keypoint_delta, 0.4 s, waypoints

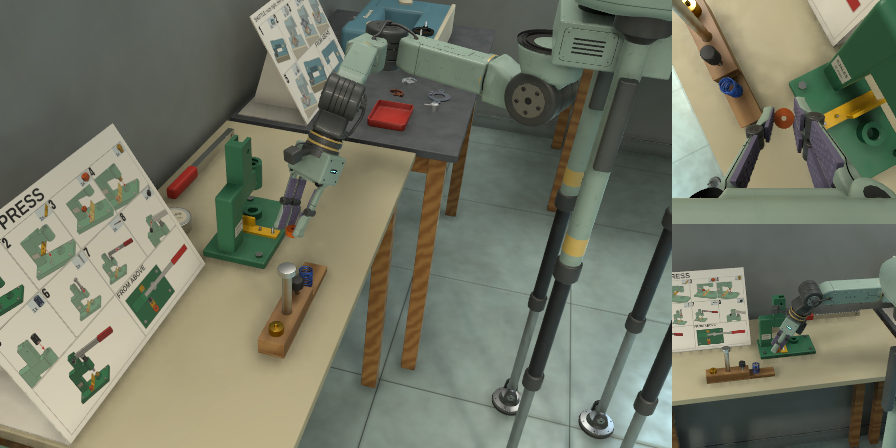R -49 710 1027, -33 88 -35, -72 0 69, 24. Base. Camera 788, 2 57 82, 100 -4 0

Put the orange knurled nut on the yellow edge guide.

R457506549487500517521500483
